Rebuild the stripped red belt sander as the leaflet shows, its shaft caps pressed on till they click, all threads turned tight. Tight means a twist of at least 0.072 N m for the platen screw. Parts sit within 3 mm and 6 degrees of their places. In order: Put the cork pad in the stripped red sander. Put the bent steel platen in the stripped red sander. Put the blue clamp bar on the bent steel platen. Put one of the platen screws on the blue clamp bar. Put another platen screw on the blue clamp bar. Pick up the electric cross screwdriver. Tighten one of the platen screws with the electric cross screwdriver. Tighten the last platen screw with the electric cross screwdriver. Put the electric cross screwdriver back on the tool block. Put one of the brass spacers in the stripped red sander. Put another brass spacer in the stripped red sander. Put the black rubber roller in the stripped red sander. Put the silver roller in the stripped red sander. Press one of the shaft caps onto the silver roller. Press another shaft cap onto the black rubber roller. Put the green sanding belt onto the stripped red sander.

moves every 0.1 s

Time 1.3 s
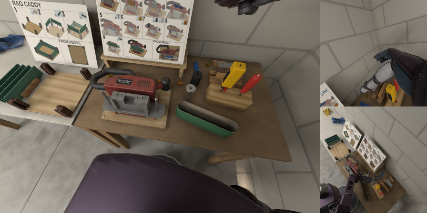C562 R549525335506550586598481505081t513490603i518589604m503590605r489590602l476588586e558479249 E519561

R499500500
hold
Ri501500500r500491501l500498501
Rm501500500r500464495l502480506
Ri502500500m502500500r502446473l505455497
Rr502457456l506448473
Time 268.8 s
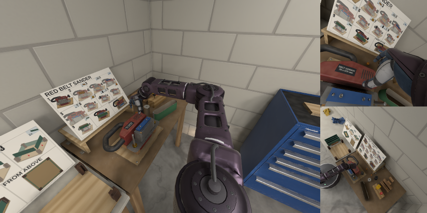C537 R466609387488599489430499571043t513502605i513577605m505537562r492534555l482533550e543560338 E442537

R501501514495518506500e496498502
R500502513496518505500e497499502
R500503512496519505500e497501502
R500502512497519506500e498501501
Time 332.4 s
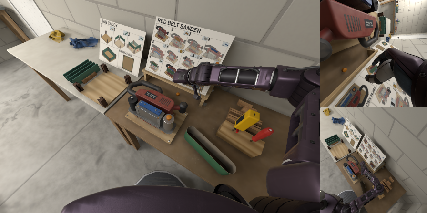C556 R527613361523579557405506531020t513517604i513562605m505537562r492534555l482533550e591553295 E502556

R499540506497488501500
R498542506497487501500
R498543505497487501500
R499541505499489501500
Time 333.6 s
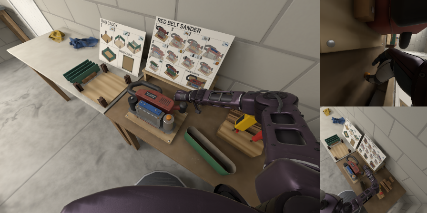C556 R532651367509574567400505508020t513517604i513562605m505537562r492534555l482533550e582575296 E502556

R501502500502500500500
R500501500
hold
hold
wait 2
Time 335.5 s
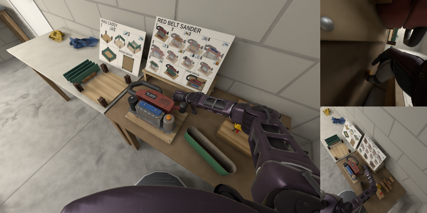C556 R531655374513564575401507511020t513517604i513562605m505537562r492534555l482533550e578588293 E502556

R499504511504501499500
R500502510503501499500
R501502509503501499500
R500500506
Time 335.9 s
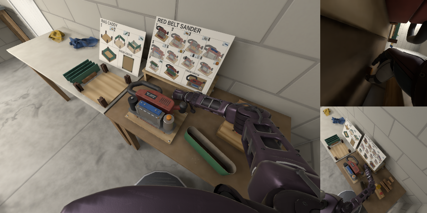C556 R531657379515561578401508513020t513517604i513562605m505537562r492534555l482533550e574590294 E502556

hold
hold
Rt500505500i500495500
R499500499
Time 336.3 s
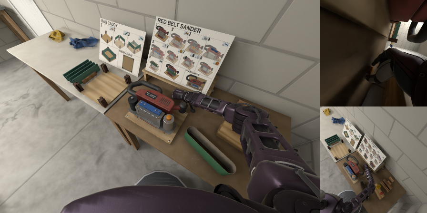C556 R531657379515560578401508513016t513520604i513560606m505537562r492534555l482533550e573590294 E502556

Rt500505500i500495500
Rt500504500i500494500
Rt500502500i500497500
Rt500511497i501488497m500500499r500500499l500500499
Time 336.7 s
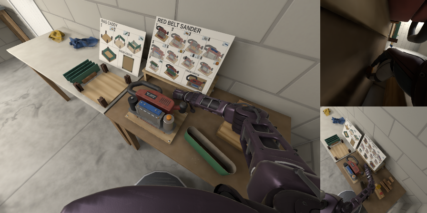C556 R531657379515560578401508513010t513523605i513555606m505537562r492534555l482533550e573591294 E502556

Rt502525490i504476489m500500497r500500497l500500498
Rt502526490i504476489l501500498
Rt503525490i504476489m500500497l501501498
Rt504526489i504476489m500500497r500500498l501501498
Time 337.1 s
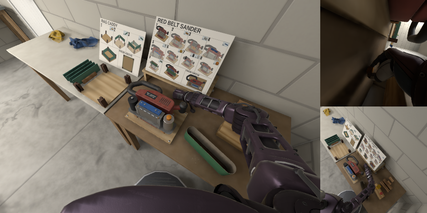C556 R531657379515560578401508513007t511526604i515552605m505537559r492534553l483533548e573591294 E502556

Ri503476489r500500498
Rt505525490i503477490m500500497r500500498l500500498
Rt505523491i504479491r500500498l500500498
R499499498t504519493i503482493m500500498r500500498
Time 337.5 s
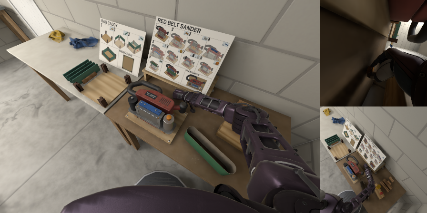C556 R531657379515560578401508513007t512526604i514552605m506537555r492534550l482534545e573591294 E502556

R498497493499499500500t504518494i502484494m500500498r500500498l500500498
R498495488497499501500t503517495i502485495m500500498r500501498
R499493485496499501500t503516495m500501498l500501499
R499493485496499501500i501485495l500501499
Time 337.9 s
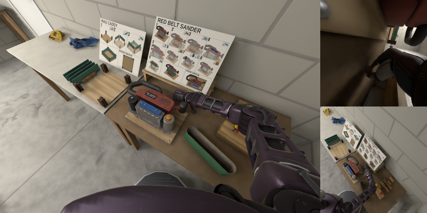C556 R531655375514564576401507512007t514525604i513553605m506538553r492535548l482534544e577589293 E502556

R500493486495499501500t502514495i502487495r499501499
R501492486493498502500t500513496i502487496l500501499
R501489486492498502500
R501487487491498502500t501517494i503483494r500501500
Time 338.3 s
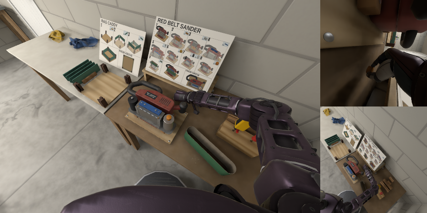C556 R531652369510571570401506509008t514526604i513553605m506538553r491536547l482535543e582582294 E502556

R496484488491498501500t501518493i503481493
R493478491490498501500t501518494i503482494
R489473492490499501500t501517494i503483494
R489467494491501500500
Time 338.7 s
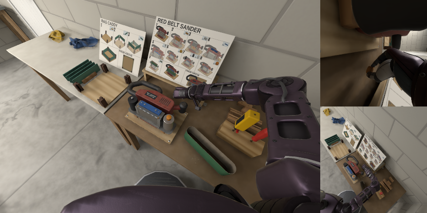C556 R528643365508580560400505506007t513526604i513553605m506538553r492536547l482535543e581565300 E502556

R491462493494504500500t501515495i502485494
R494459493498506500500t501513496i502486495
R495455493501507500500i502487496
R492453492503505499500t501515495i502485495
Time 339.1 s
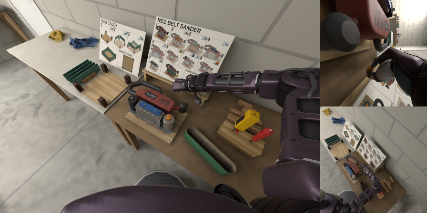C556 R526626363513581557401505514008t513526604i513553605m506538553r492536547l482535543e586557298 E502556

R481454489505503500500t502517494i503483494
R470460485506501500500t501516494
R460473482506499501500i503484494
R453485480507498501500
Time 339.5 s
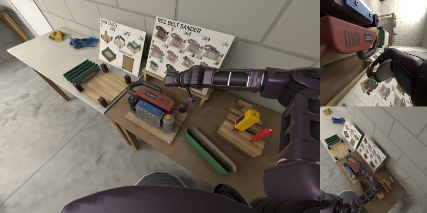C556 R513611357513576564401503515007t513526604i513553605m506538553r492536547l482535543e588556297 E502556

R449491479507497501500
R448492479507496501500t502520493i503480492
R448492479506496502500t503522492i503478491e471513515
R448493478506496502500t503523491e467512515
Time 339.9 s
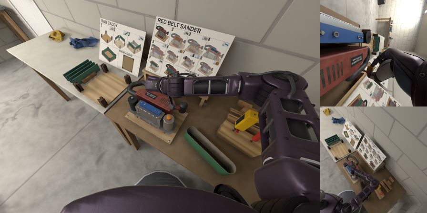C556 R492608349508570571401500511006t512526604i517552605m506538553r492536547l482535543e577562302 E502556

R448493478507496502500t503522492e464513514
R449493479507496502500t505518494i497483493e462514512
R453497480506497502500t500489504i495512504m500499509r500498508l501498507e462513510
R460503483505497501500t502488504
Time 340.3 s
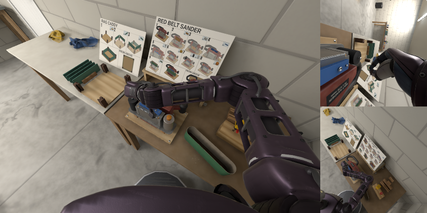C556 R472606341502563577400497506000t511534602i515546604m506537557r492535551l482534546e562568308 E502556

R474509488503498501500
R490507495i498503500m500500503r500500502l500499502
hold
Rt500499500i499500500
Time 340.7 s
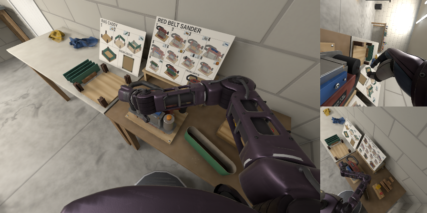C556 R468608339501562578400496505005t513527604i513552605m506537562r492534555l482533550e556571308 E502556

R499499499
hold
hold
R499500499
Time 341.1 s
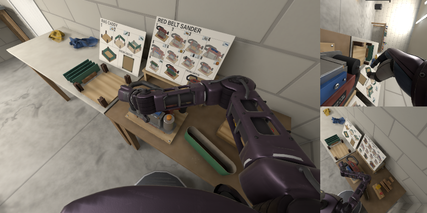C556 R468608339501562578400496504006t513526604i513553605m506537562r492534555l482532550e556571308 E502556

hold
R505500500498501500500t500491500i500509500
R518498504494504501500
R532497507491506501500
R543496510488508502500
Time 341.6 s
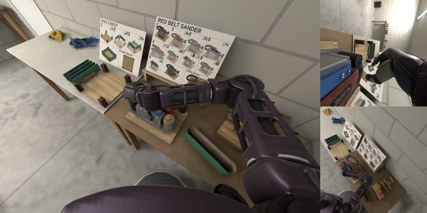C556 R475608340504568573401496510018t513518604i513561605m506537562r492534555l482532550e563569307 E502556

R547496511486509503500
R549496512486510503500e539482487
R549496511486509503500e539482484
R549496511486509504500e537481482
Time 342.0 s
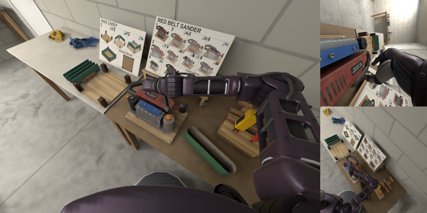C556 R495606345509581558403494523020t513517604i513562605m506537562r492534555l482532550e579563302 E502556

R548496512486509505500
R548497512487509505500
R549497511487509506500
R549496511487509506500
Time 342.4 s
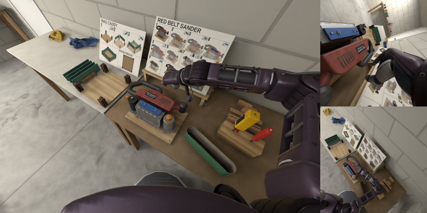C556 R516605349508591540407492537020t513517604i513562605m506537562r492534555l482532550e592557293 E502556

R549496512487509506500
R548497512487509507500
R542498509489508506500
R531498507492506505500
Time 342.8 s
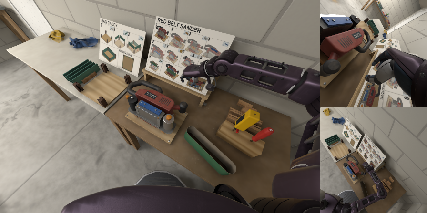C556 R536605353503597523414491549020t513517604i513562605m506537562r492534555l482532550e600555286 E502556

R520498504495504503500
R512499502497502502500
R506499501498501501500
R503499500
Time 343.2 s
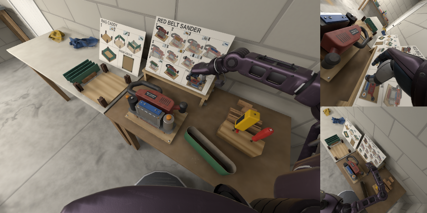C556 R542604355500599517416491553020t513517604i513562605m506537562r492534555l482532550e601555284 E502556

hold
hold
hold
hold
R495500501497505501500t500499500
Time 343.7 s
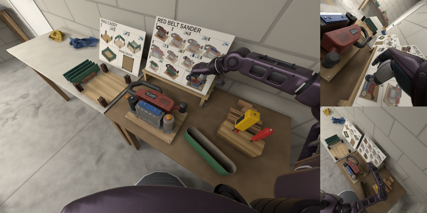C556 R542604355500599516416491554020t513517604i513562605m506537562r492534555l482532550e601555283 E502556

R491500503495510503500
R488499505493513505500e493494509
R487499505492515506500
R487499505492516506500
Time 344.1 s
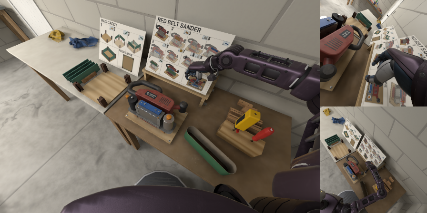C556 R538604357496600508427492568020t513516604i513562605m506537562r492534555l482532550e599553287 E502556

R487500504493515506500
R487500504493515507500
R487500504493516507500
R486499504494516508500
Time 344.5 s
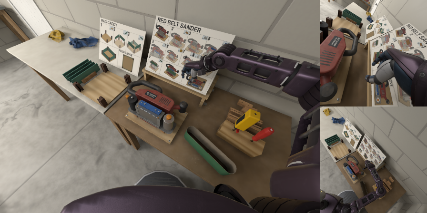C556 R533604358487599499445494583020t513516604i513562605m506537562r492534555l482532550e595553290 E502556

R487499504495516508500
R487500504495516509500
R487500503495516509500
R487500503496516509500
